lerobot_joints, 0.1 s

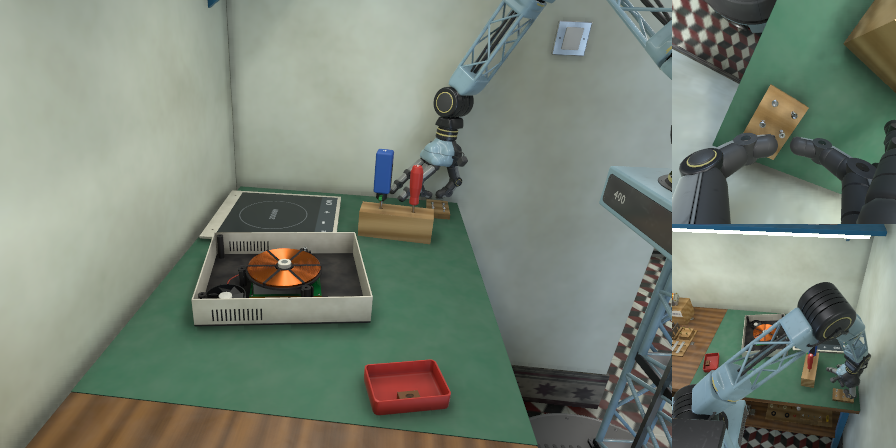R joints 72 48 16 105 -15 28 -70, 404 -549 46, 7 4 -100, 93 37 8, 14, tips 0 -20 158, 30 125 157, 0 18 160, -30 125 157. Torso joints 562. Base. Camera 685 741 557, 0 -90 -43, -100 -2 4
{"j1.pos": 72.0, "j2.pos": 48.3, "j3.pos": 15.7, "j4.pos": 105.4, "j5.pos": -14.9, "j6.pos": 27.9, "j7.pos": -70.0, "grip.pos": 9, "thumb_x.pos": 0.0, "thumb_y.pos": -19.9, "thumb_z.pos": 158.3, "index_x.pos": 30.3, "index_y.pos": 124.6, "index_z.pos": 156.6, "middle_x.pos": 0.0, "middle_y.pos": 17.5, "middle_z.pos": 159.9, "ring_x.pos": -30.3, "ring_y.pos": 124.7, "ring_z.pos": 156.7, "t1.pos": 562.3, "forward.pos": 0.0, "left.pos": 0.0, "turn_left.pos": 0.0}

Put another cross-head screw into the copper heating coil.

{"j1.pos": 72.2, "j2.pos": 49.6, "j3.pos": 15.8, "j4.pos": 105.1, "j5.pos": -14.9, "j6.pos": 27.0, "j7.pos": -70.3, "grip.pos": 9, "thumb_x.pos": 0.0, "thumb_y.pos": -19.8, "thumb_z.pos": 158.4, "index_x.pos": 30.3, "index_y.pos": 124.1, "index_z.pos": 157.1, "middle_x.pos": 0.0, "middle_y.pos": 17.6, "middle_z.pos": 159.9, "ring_x.pos": -30.3, "ring_y.pos": 124.1, "ring_z.pos": 157.3, "t1.pos": 562.3, "forward.pos": 0.1, "left.pos": 0.0, "turn_left.pos": 0.0}
